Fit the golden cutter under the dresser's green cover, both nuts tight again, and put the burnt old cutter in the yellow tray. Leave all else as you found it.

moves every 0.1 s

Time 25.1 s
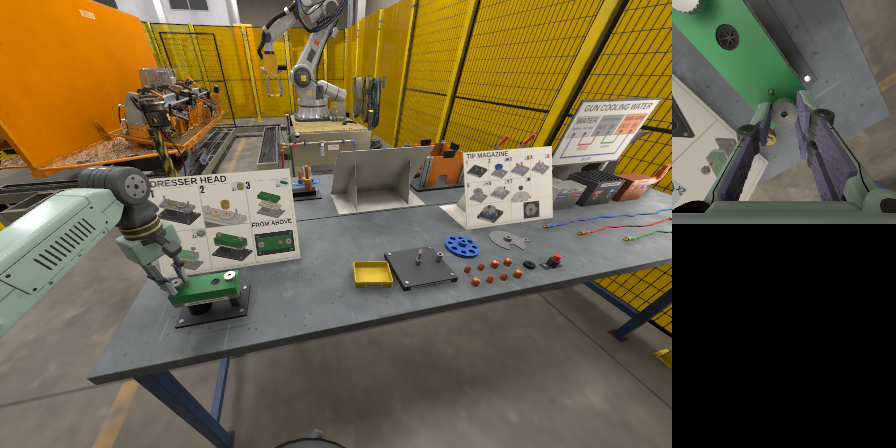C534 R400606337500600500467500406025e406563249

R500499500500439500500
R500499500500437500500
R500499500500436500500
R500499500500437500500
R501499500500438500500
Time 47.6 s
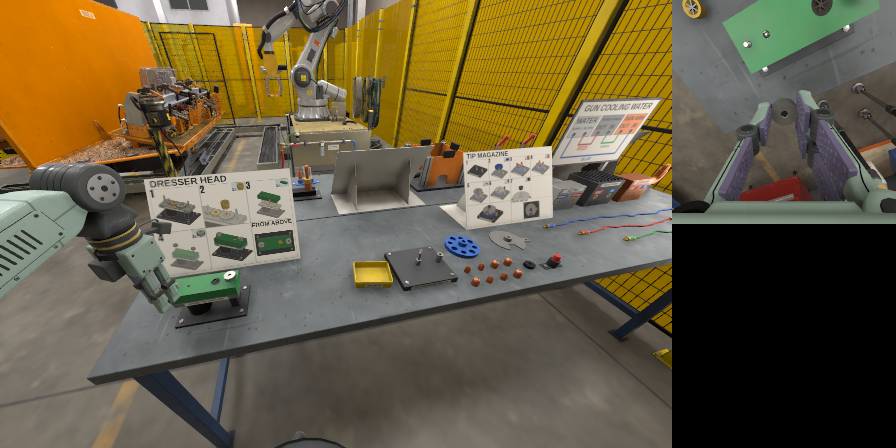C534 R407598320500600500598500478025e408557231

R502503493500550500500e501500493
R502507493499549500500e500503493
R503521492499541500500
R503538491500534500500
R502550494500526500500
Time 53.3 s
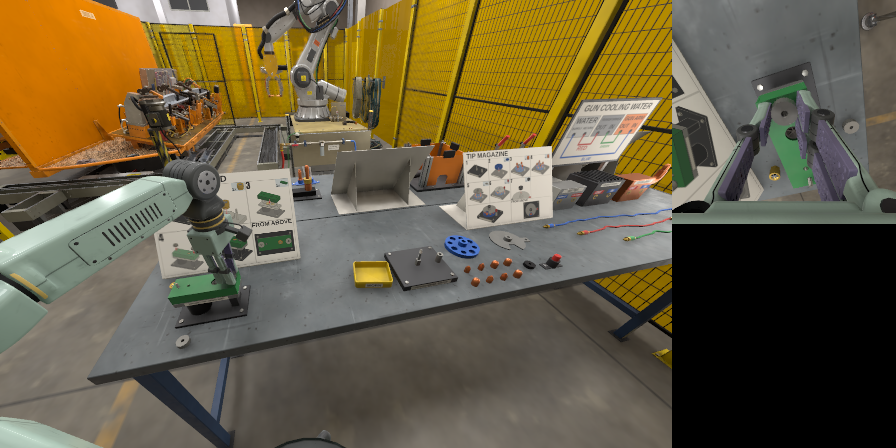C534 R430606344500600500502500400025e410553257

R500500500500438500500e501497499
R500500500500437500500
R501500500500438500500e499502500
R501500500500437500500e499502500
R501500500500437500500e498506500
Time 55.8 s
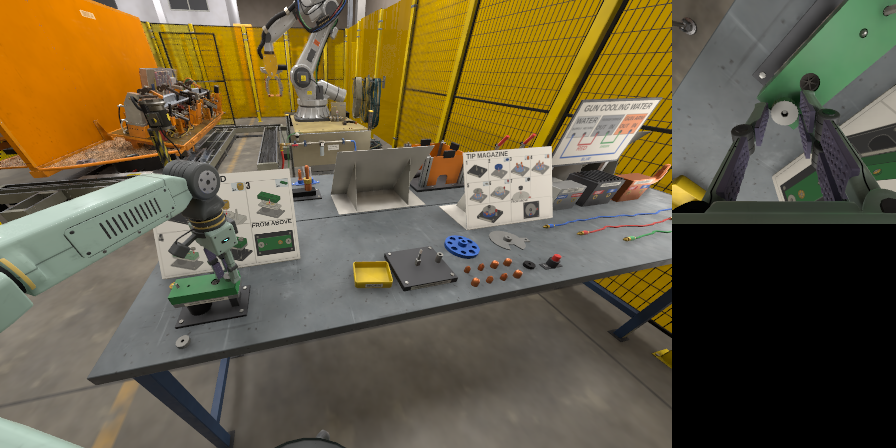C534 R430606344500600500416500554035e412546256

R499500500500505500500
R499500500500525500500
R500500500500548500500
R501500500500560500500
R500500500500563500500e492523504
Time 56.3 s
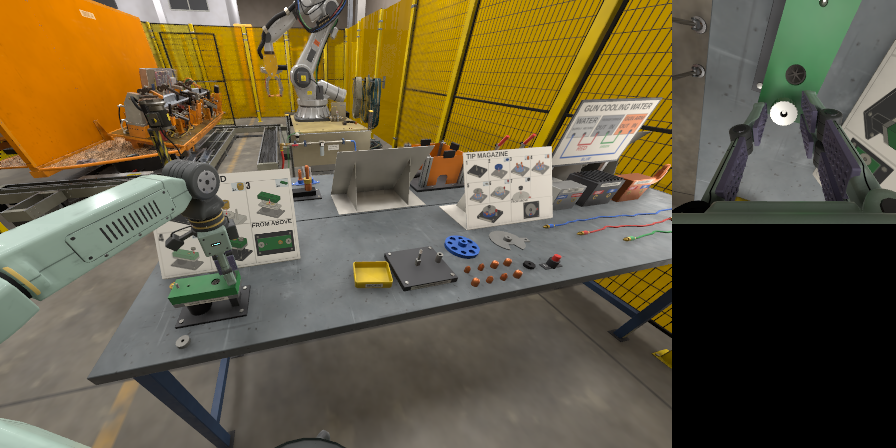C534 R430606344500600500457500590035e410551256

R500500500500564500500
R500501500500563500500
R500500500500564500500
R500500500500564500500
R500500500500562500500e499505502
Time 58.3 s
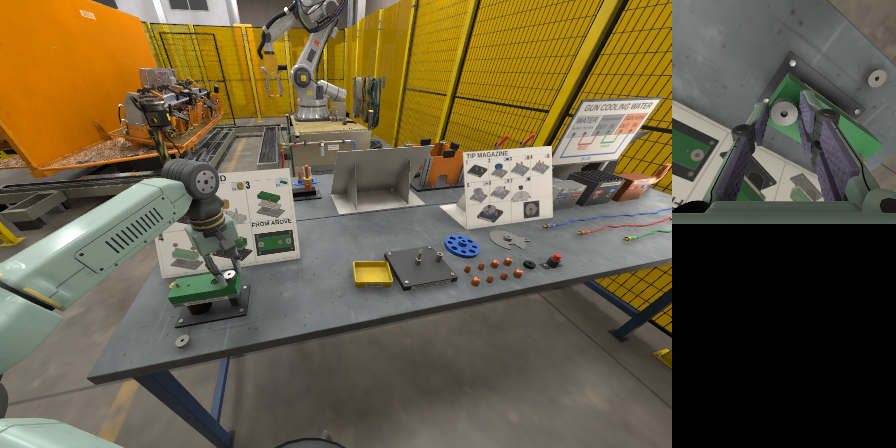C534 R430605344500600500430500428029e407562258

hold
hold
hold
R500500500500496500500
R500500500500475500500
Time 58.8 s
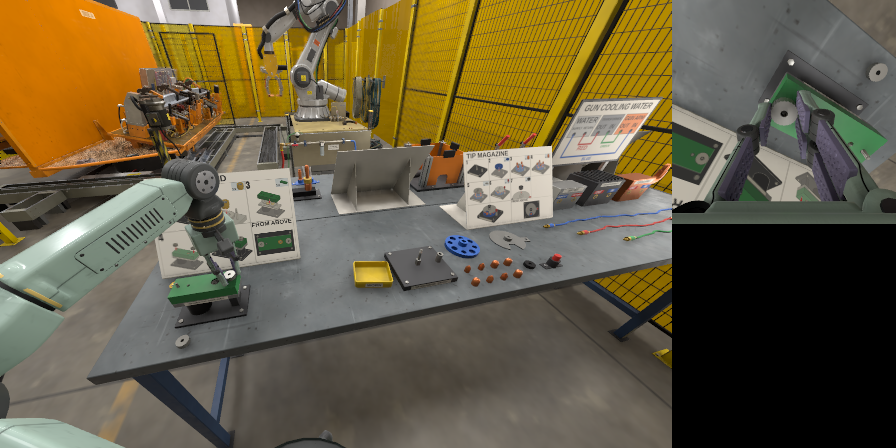C534 R430605344500600500429500429025e407562258

R500500500500452500500
R500500500500439500500
R500500500500437500500
R501500500500437500500
R501500500500436500500
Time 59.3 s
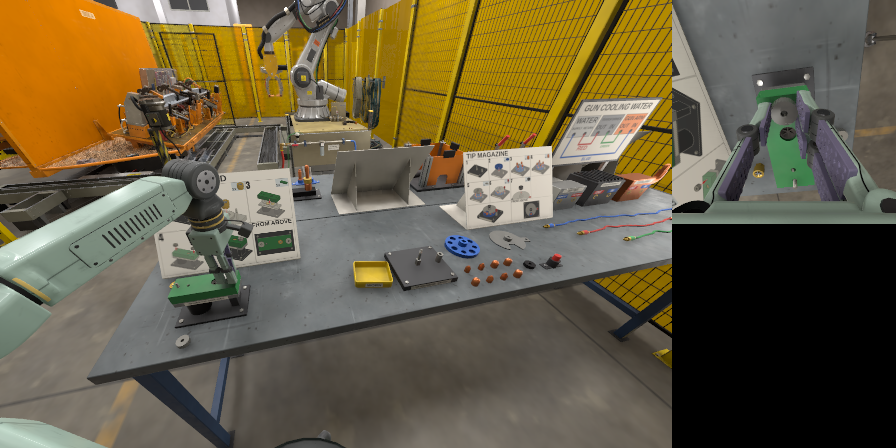C534 R430605344500600500520500402025e409555257

R501500500500437500500
R501500500500438500500e502493499
R501500500500437500500e499501500
R501500500500436500500e498505501
R501500501500437500500
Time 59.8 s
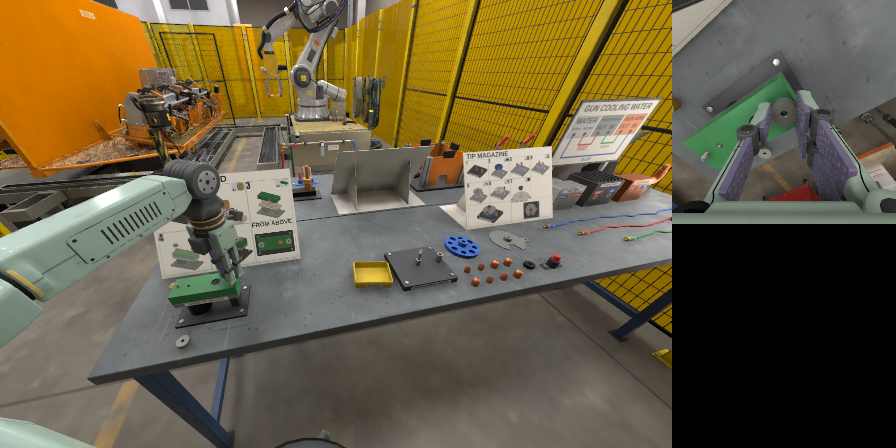C534 R430606344500600500597500476025e410552256

R500500501501437500500e500501500
R500500501501436500500
R500499501501436500500e498505500
R500499501500436500500
R500499501500436500500e498505501
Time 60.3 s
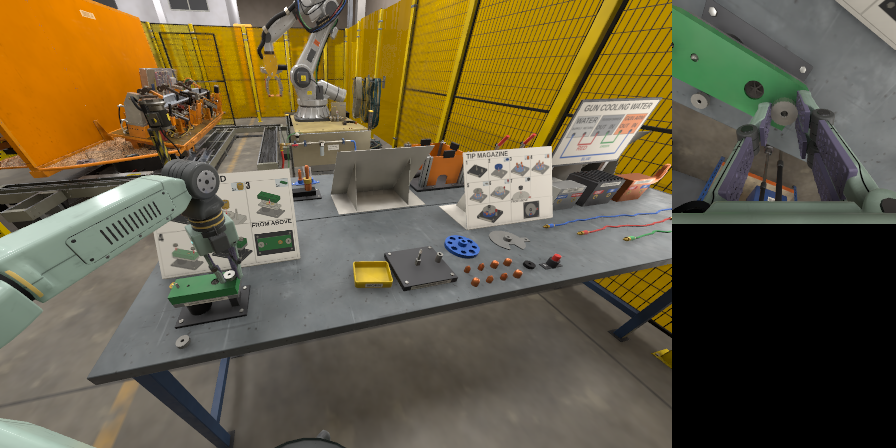C534 R430605344500600500564500577025e410551256

R500499501501437500500e500501500
R500499501501436500500e499502500
R500499501500437500500e501497500
R500499501500437500500
R500499500500437501500e502496499
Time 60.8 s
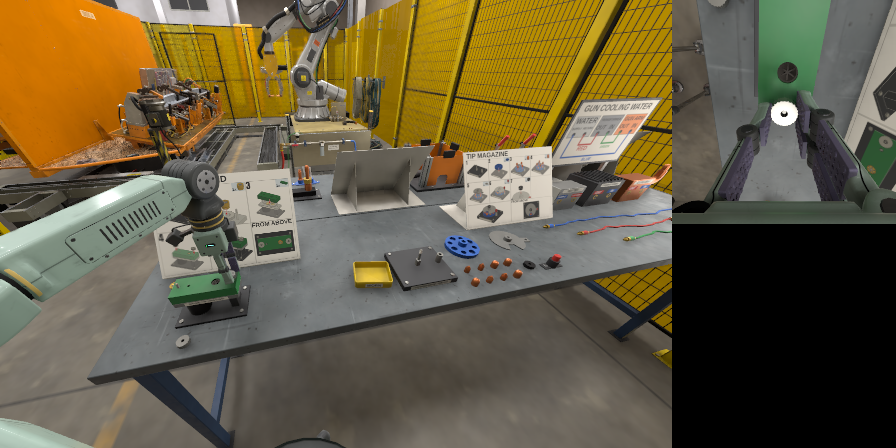C534 R430605344501600500459500591025e411550256

R500499500500441501500e500500500
R500499500500461500500
R500499500501484500500
hold
R500499500500500500500
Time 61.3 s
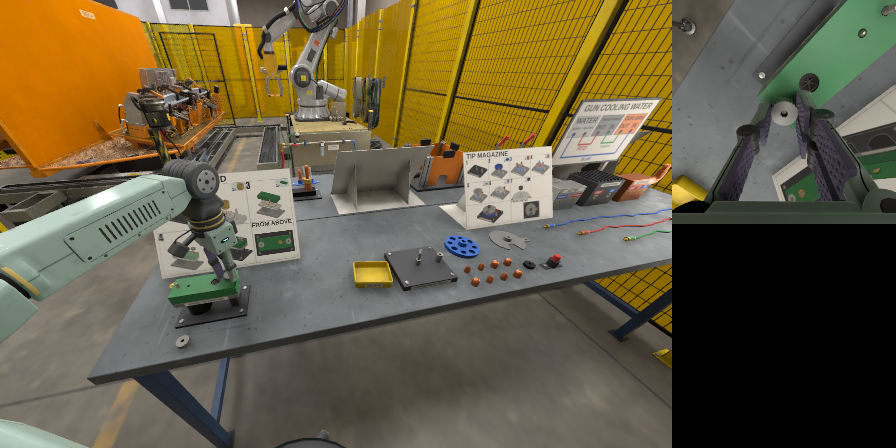C534 R430605344500600500416500555025e411550256

R500499500500500500510
hold
R500500500
hold
R500501500500504500500
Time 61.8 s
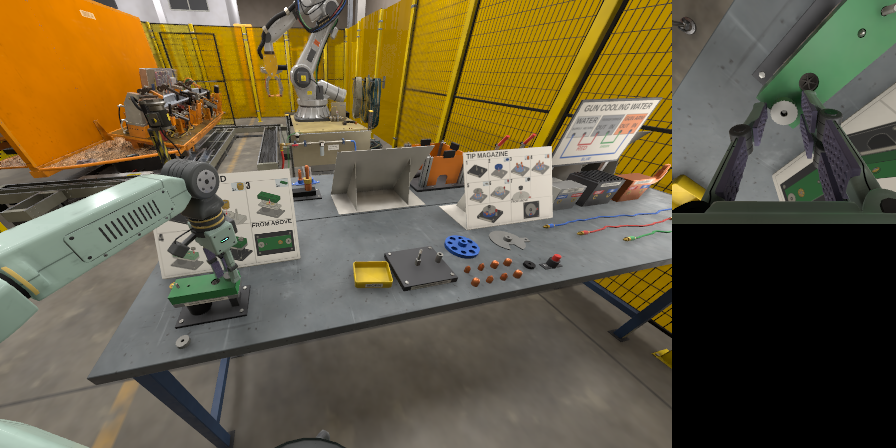C534 R430605344500600500416500554035e411550256

R500500500500525500500
R500500500500548500500
R500500500500561500500
R500500500500564501500
R500500500500563501500
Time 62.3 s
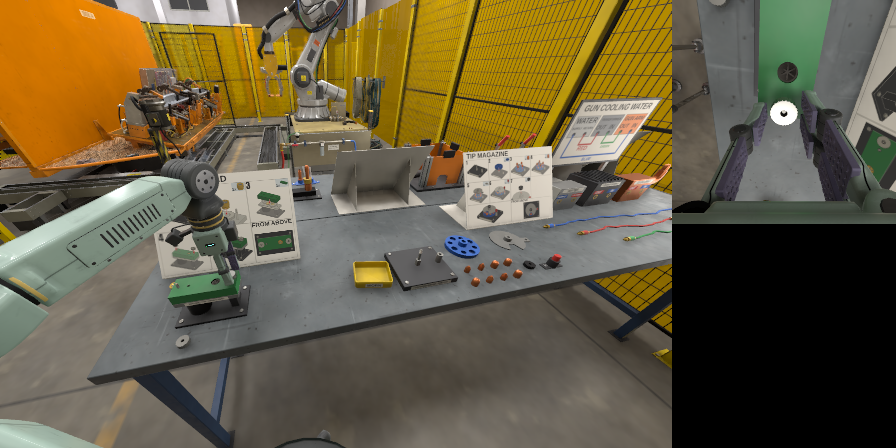C534 R430605344500600500479500598035e409556257

R500500500500563500500e495519505
R500500500500564500500
R500501500500564500500e500502502
R500501500500562501500
R500500500500564501500e501496500
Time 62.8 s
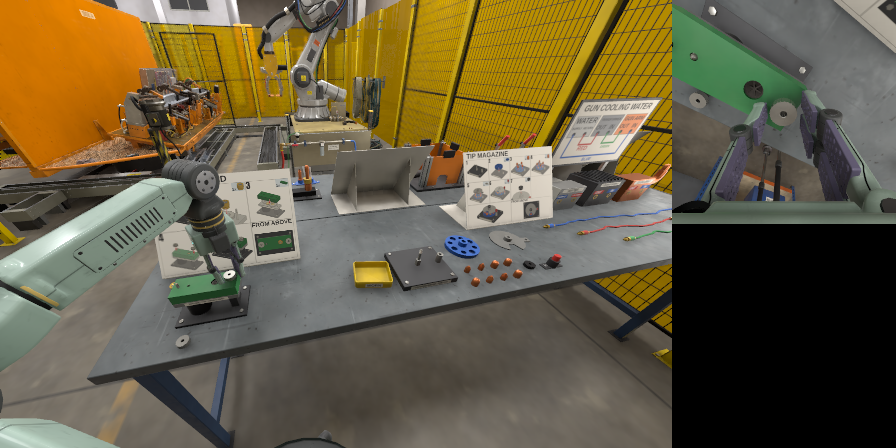C534 R430605344500600500579500562035e407561258

R500500500500563500500e501497501
R499500500500563500500
R499500500500564500500e500501500
R500500500500563500500e500500500
R500499500500564500500e500501501
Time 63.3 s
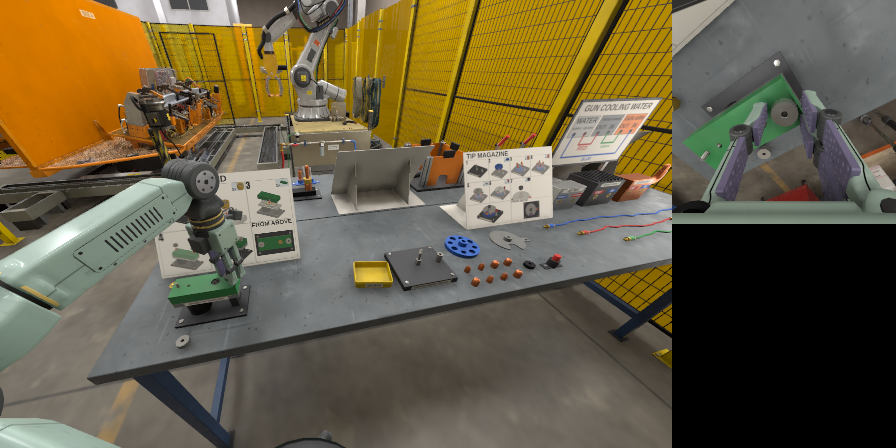C534 R430605344500600500590500456035e407561258

R500499500500563500500e501497500
R500500500500563500500
R500500500500564500500e500501502
R501501500500564500500e500499500
R500500500500563501500
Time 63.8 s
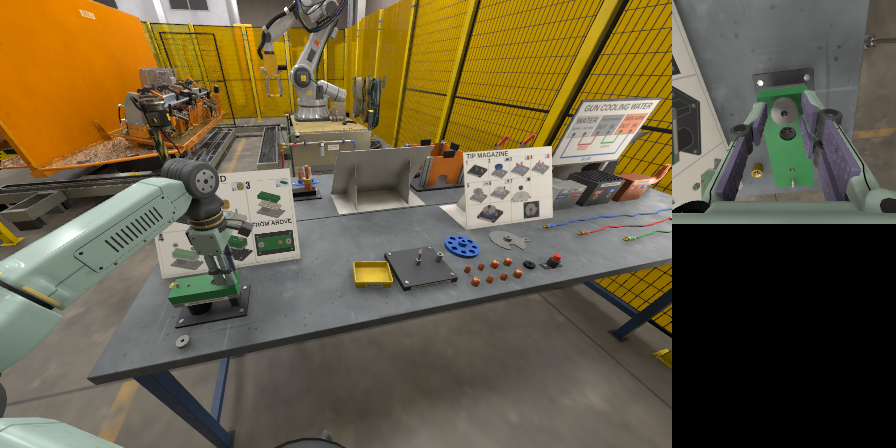C534 R430605344500600500500500400035e407561258

R500500500500564500500e500500500
R500500500500560500484e501496499
R500500500500538500500
R500500500500515500500
R500500500500503500500
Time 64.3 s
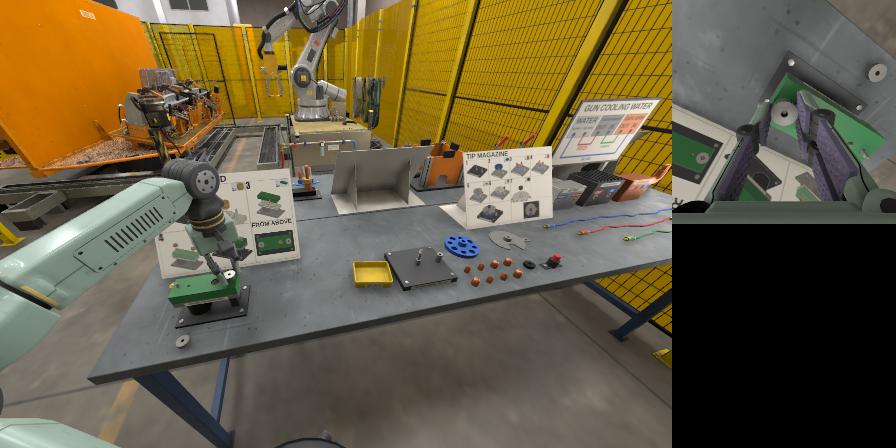C534 R430605344500600500428500430026e407561258

hold
hold
R500500500500495500500
R500500500500475500500
R500500500500452500500
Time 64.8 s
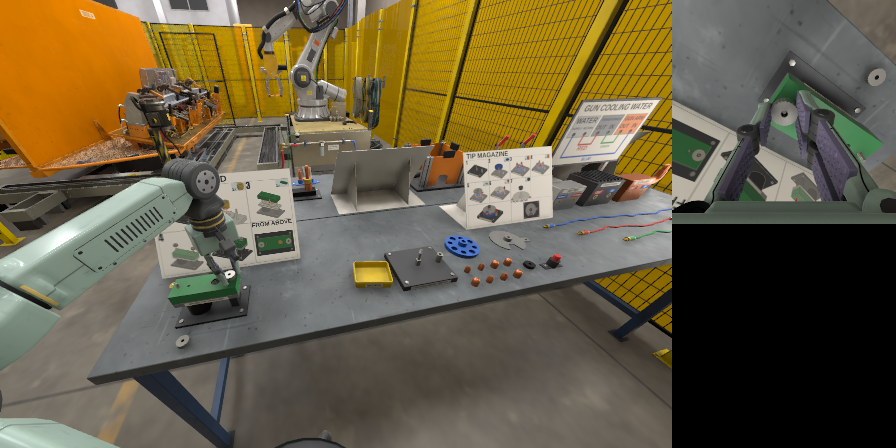C534 R430605344500600500438500422025e408560258

R500500500500439500500
R500500500500438500500
R500500500500437500500e507479496
R500500500500436500500e504487497
R500500500500436500500e502495499
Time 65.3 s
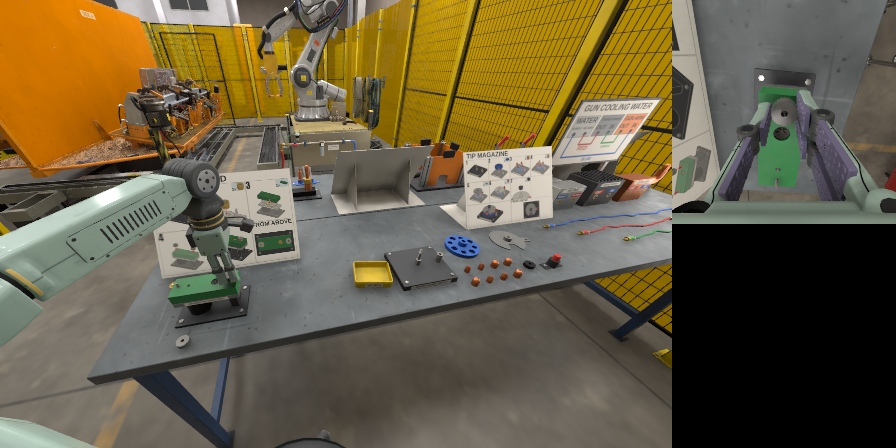C534 R430605344500600500542500409025e410551256

R500500500500437500500e499502500
R500500500500438500500e499502499
R500500500500436500500e500499499
R500500500500437500500e500500500
R501500500500436500500
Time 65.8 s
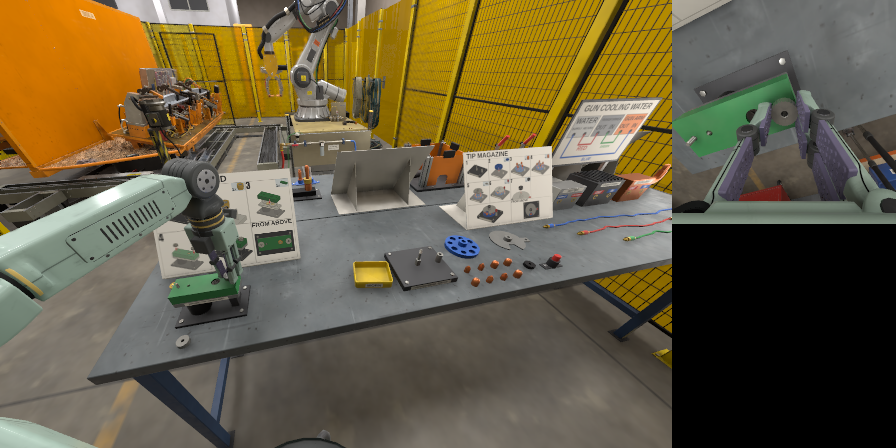C534 R430605344500600500600500497025e410551256

R501500500500436500500e499502500
R501500500500436500500e500500499
R501500500500436500500e498506501
R501500500500436500500
R501500501500437500500e499502500
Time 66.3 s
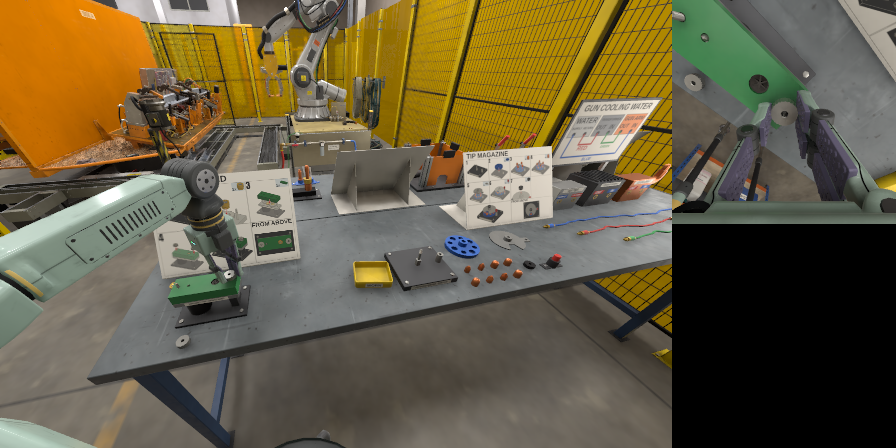C534 R430605344500600500546500589025e410551256

R501500501500436500500e500500500
R500500501500436500500e500501500
R500500501500437500500e500500500
R500500501500437500500
R500500501500442500500
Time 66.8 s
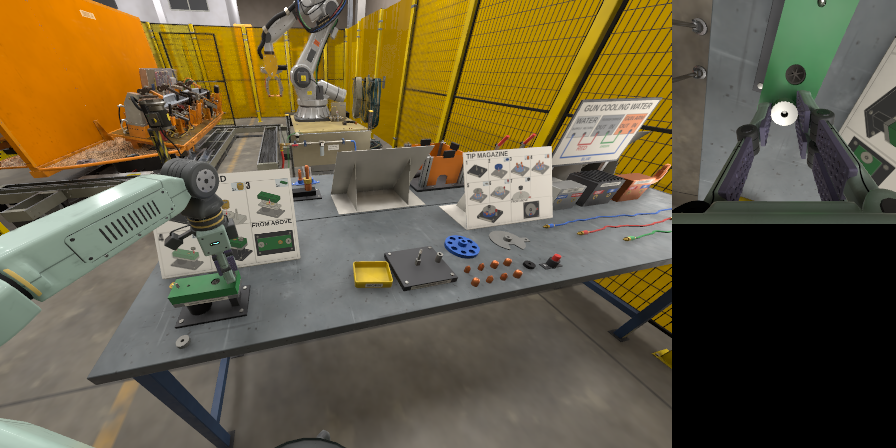C534 R430605344500600500440500580025e411550256

R500500501500461500500
hold
R500500501500497500500
hold
hold
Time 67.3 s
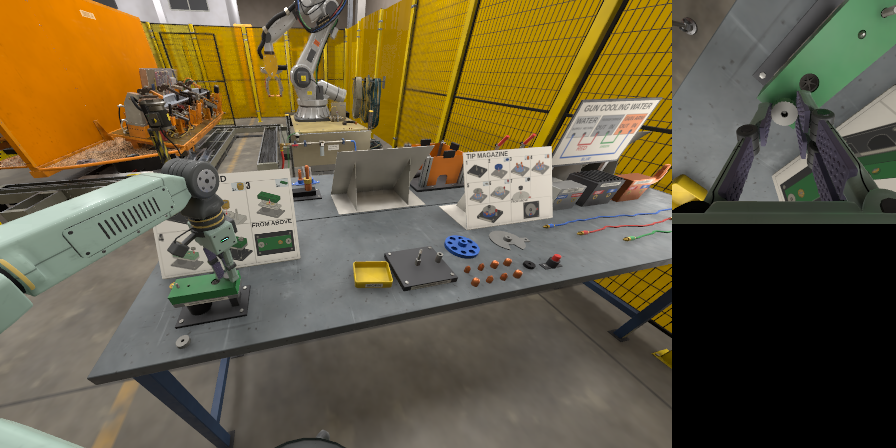C534 R430605344500600500416500554025e412547256

R500500501500501500510
hold
hold
hold
R500500499500504500500
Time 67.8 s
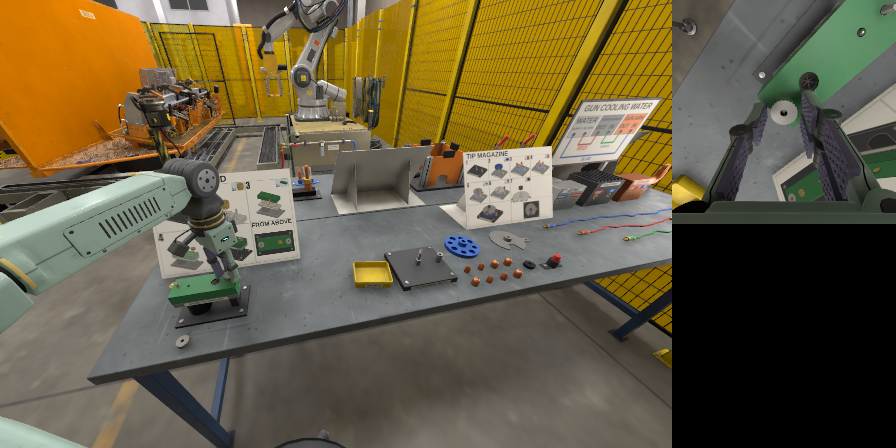C534 R430605344500600500416500555035e412547256

R500500500500525500500e495511501
R500500500500548500500
R500500500500561500500
R500500500500563500500
R500500500500563500500
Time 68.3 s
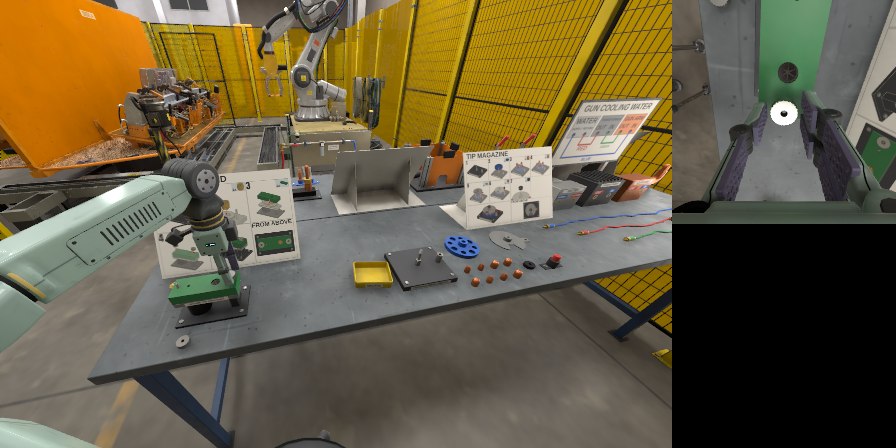C534 R430605344500600500478500598035e409554257

R500500500500564500500
R500501500500564500500e495520504
R500500500500564500500e497514504
R500500500500564500500e500501501
R500499500500564500500
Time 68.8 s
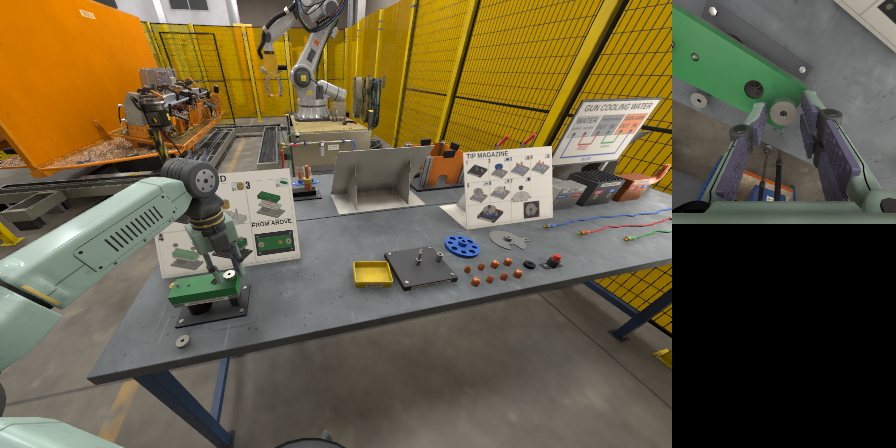C534 R430605344500600500579500561035e408560258

R500500500500562500500e500501501
R500501501500563500500e500500499
R500500500500564500500
R500500500500563500500e500498498
R500500500500563500500e500498499
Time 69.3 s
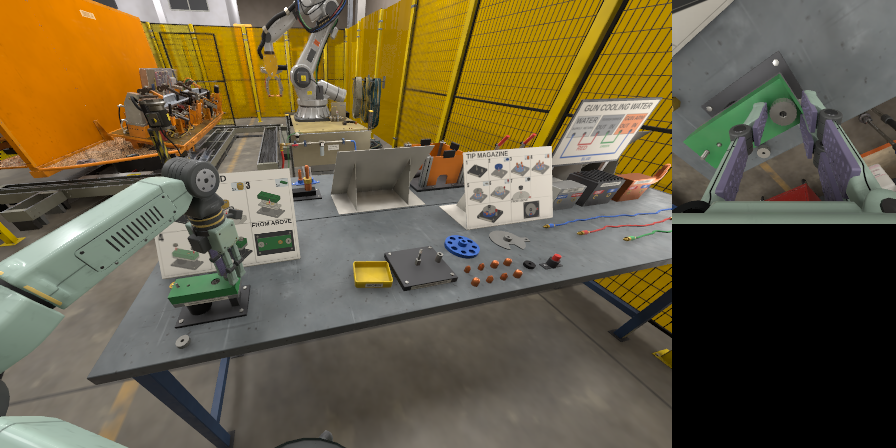C534 R430605344500600500589500455035e407561259

R500500500500562500500
R500500500500563500500e500499499
R500501500500563500500
R500500499500564500500e501497499
R500500500500563500500e501497499
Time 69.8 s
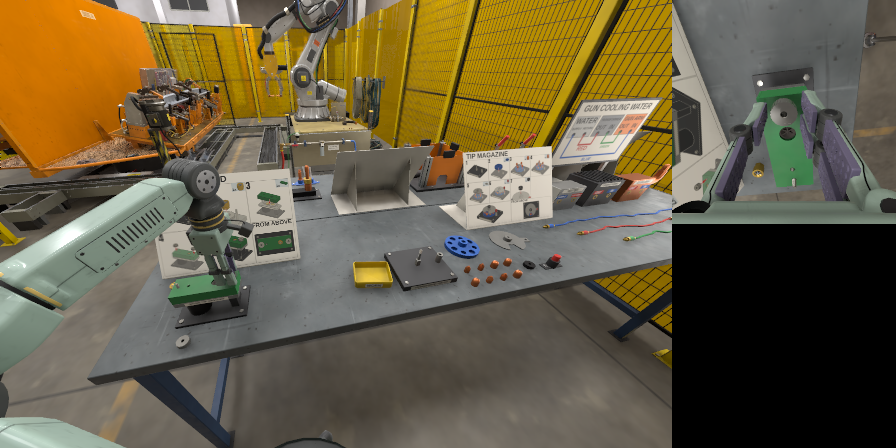C534 R430605344500600500498500400035e407561258

R499500500500562500500
R500499500500559500484e499503501
R500500501500539500500
R500500500
hold
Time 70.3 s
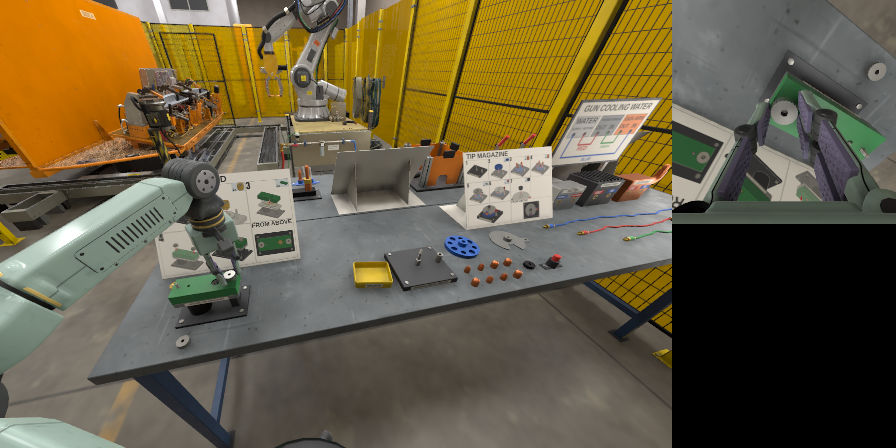C534 R430605344500600500428500431026e407562259

hold
hold
R500500500500496500500
R500500500500475500500e502491497
R500500500500452500500
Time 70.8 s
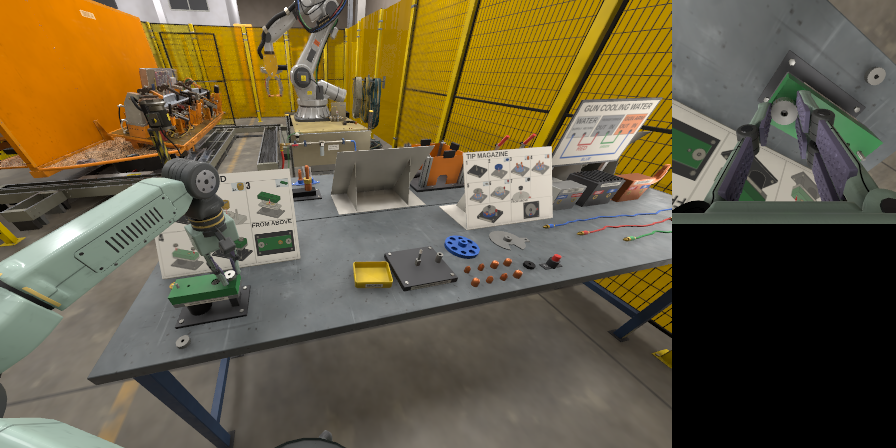C534 R430605344500600500438500422025e408560258

R500500500500440500500
R500500500500437500500
R500500500500437500500
R501500500500436500500
R501500500500437500500e502494498
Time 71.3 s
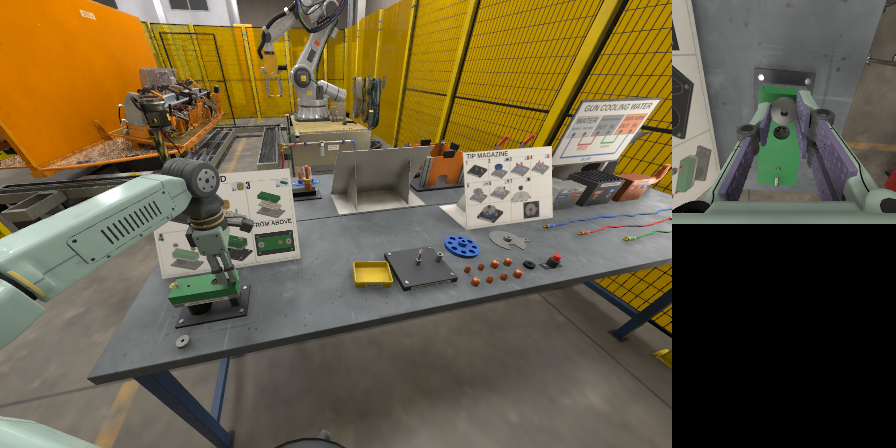C534 R430605344500600500541500409025e410552257

R501500500500436500500
R501500500500436500500e499503500
R501500500501437500500e499501499
R501500501501437500500e498505500
R501500501501438500500e500499500
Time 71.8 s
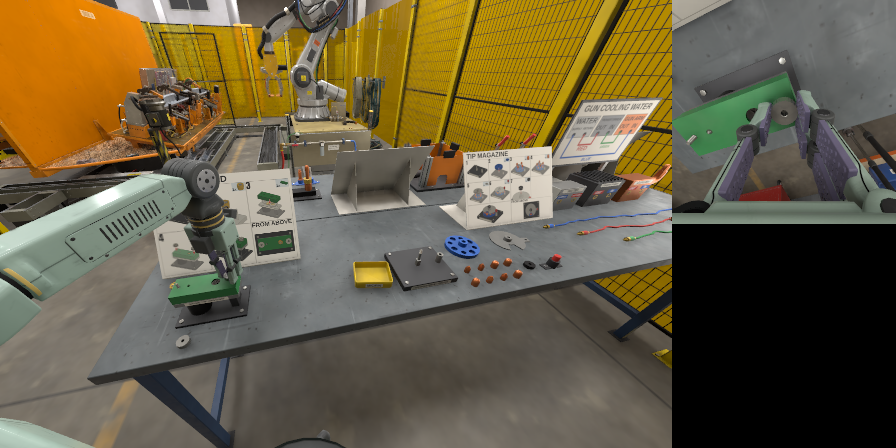C534 R430605344500600500600500497025e410551256

R500500501500436500500e499503500
R500500501500437500500e500500500
R500500501500437500500e500500500
R500500501501437500500e500499499
R500500501501437500500e500501500
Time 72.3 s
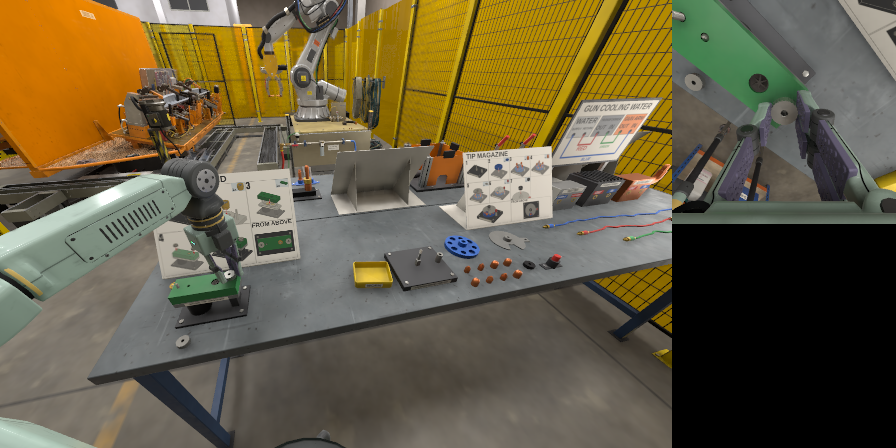C534 R430605344500600500546500589025e410551256

R500500501500436500500e500501500
R500500501500436500500e501498500
R500500501500437500500e499501500
R500500501500437500500e501497499
R500500500500440500500
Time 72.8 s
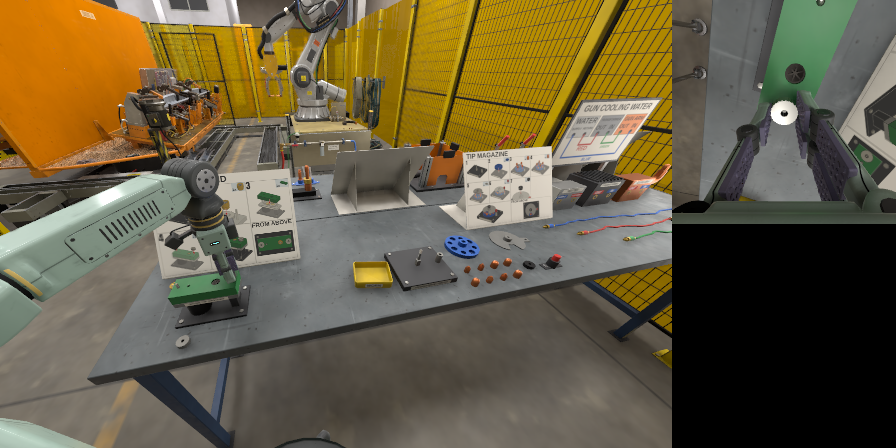C534 R430605344500600500440500580025e410551256

R500500500500461500500
R500500500500484500500
hold
hold
R500500500500500500510
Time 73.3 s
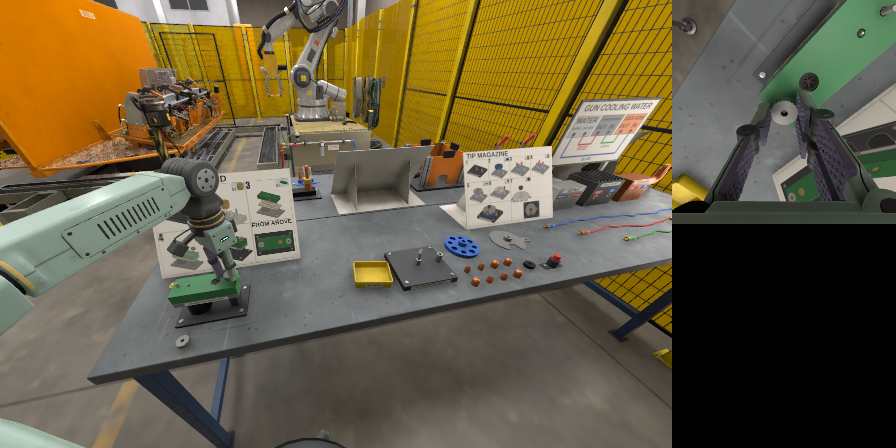C534 R430605344500600500416500555025e412548256

hold
hold
hold
R500500500500504500500
R500500500500525500500
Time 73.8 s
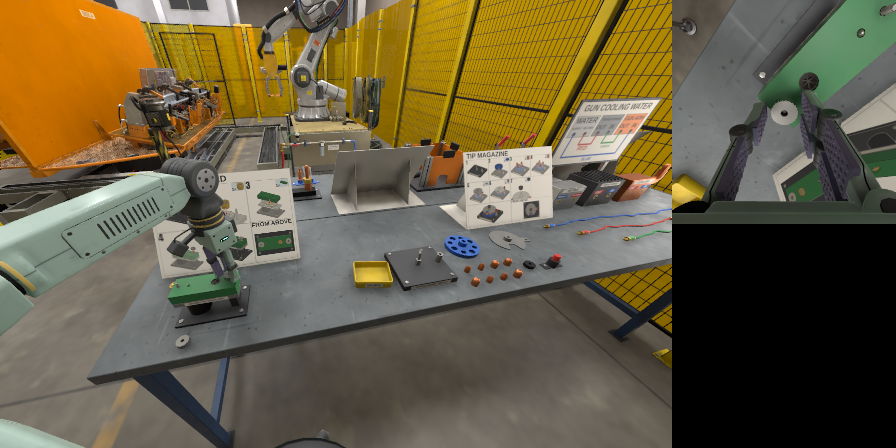C534 R430605344500600500417500556035e412548256

R500500500500548500500
R500500500500561501500e492521504
R500500500500563500500
R500501500500564500500
R499501500500563500500
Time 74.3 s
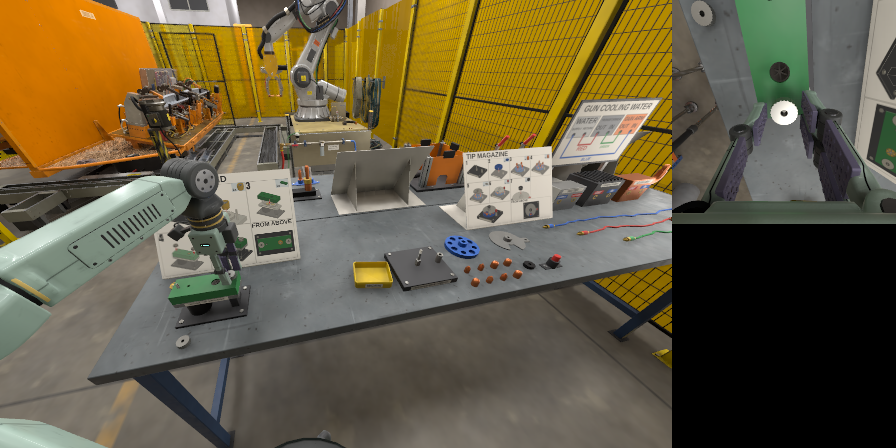C534 R430605344501600500501500600035e408557257

R500500500500563501500
R500500500500564501500e499507503
R500500500500564500500e500502501
R500500500500564500500
R500500500500563500500e501496500
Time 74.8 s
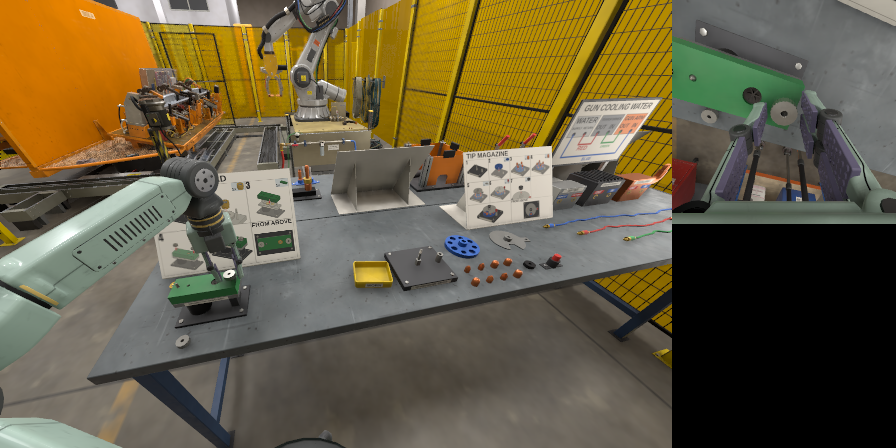C534 R430605344500600500590500543035e407561258

R500501500500563500500
R500500500500563500500e499504501
R500500500500564500500e500500500
R500500500500563500500
R500500500500562500500e501496499
